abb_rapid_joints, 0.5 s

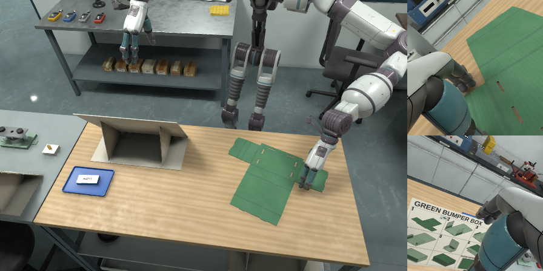R joints 86 58 -49 119 -115 96 -130, 641 -264 446, 0 0 -100, 100 0 0, 119, tips 21 -13 152, 30 130 154, 6 130 155. L joints 41 73 -51 104 48 -41 36, 625 460 21, 1 0 -100, -100 8 -1, 102, tips 21 2 154, 29 -120 156, 6 -120 155. Torso joints 547. Base. Camera 1393 361 1042, -58 -29 -76, -42 91 -3
T_ROB_R: MoveAbsJ [86.3,57.6,-49.5,118.6,-115.5,96.0,-130.2], vmax, fine, tool0;
T_ROB_R: g_MoveTo 119.0;
T_ROB_R: Set_thumb [21.3,-13.5,151.9];
T_ROB_R: Set_index [30.0,129.6,153.6];
T_ROB_R: Set_middle [5.7,130.3,154.5];
T_ROB_L: MoveAbsJ [40.7,72.9,-51.1,104.2,47.6,-41.3,36.1], vmax, fine, tool0;
T_ROB_L: g_MoveTo 102.1;
T_ROB_L: Set_thumb [20.9,2.1,154.4];
T_ROB_L: Set_index [29.4,-120.2,155.5];
T_ROB_L: Set_middle [6.0,-120.5,155.1];
Set_torso [547.4];
Set_base [0.0,0.0,0.0];

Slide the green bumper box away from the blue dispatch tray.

T_ROB_R: MoveAbsJ [86.6,57.6,-49.3,118.6,-115.4,96.1,-130.2], vmax, fine, tool0;
T_ROB_L: MoveAbsJ [45.4,74.2,-51.9,105.1,53.3,-43.3,31.4], vmax, fine, tool0;
T_ROB_L: g_MoveTo 119.0;
T_ROB_L: Set_thumb [21.7,12.6,152.2];
T_ROB_L: Set_index [29.4,-127.2,154.5];
T_ROB_L: Set_middle [6.1,-128.0,154.4];
Set_torso [545.8];
